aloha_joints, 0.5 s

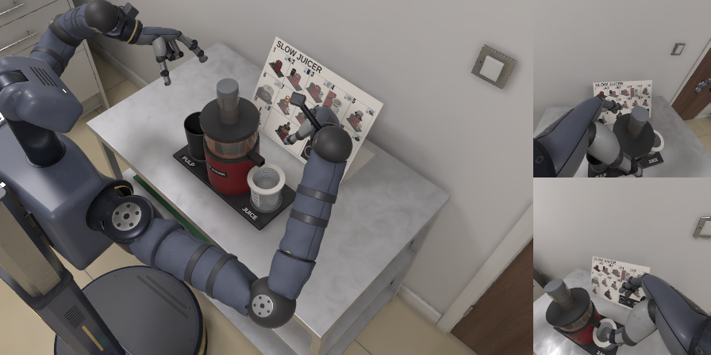R joints 103 86 -65 100 118 -78 35, 453 -366 422, 0 65 -76, 100 0 0, 69, tips 15 5 124, 24 89 125, 6 89 125, -10 40 66, -21 39 60. L joints 95 27 -50 118 76 -89 101, 430 -35 434, -5 -66 -75, -100 5 2, 96, tips 15 12 123, 24 -105 124, 6 -107 125, -10 -40 66, -22 -39 59. Torso joints 636. Base. Camera -186 -764 1245, 47 36 -80, 62 -79 1
[1.657, 0.470, -0.876, 2.068, 1.327, -1.552, 1.763, 1.00, 0.015, 0.012, 0.123, 0.024, -0.105, 0.124, 0.006, -0.107, 0.125, -0.010, -0.040, 0.066, -0.022, -0.039, 0.059, 1.799, 1.509, -1.143, 1.740, 2.059, -1.353, 0.604, 0.71, 0.015, 0.005, 0.124, 0.024, 0.089, 0.125, 0.006, 0.089, 0.125, -0.010, 0.040, 0.066, -0.021, 0.039, 0.060, 0.636, 0.000, 0.000, 0.000]

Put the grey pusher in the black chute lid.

[1.666, 0.551, -0.797, 2.188, 1.428, -1.603, 1.818, 1.00, 0.015, 0.012, 0.123, 0.023, -0.105, 0.124, 0.007, -0.107, 0.125, -0.010, -0.040, 0.066, -0.021, -0.040, 0.059, 1.799, 1.509, -1.143, 1.739, 2.058, -1.353, 0.604, 0.71, 0.014, 0.006, 0.124, 0.024, 0.089, 0.125, 0.007, 0.089, 0.125, -0.010, 0.040, 0.066, -0.021, 0.039, 0.060, 0.636, 0.000, 0.000, 0.000]
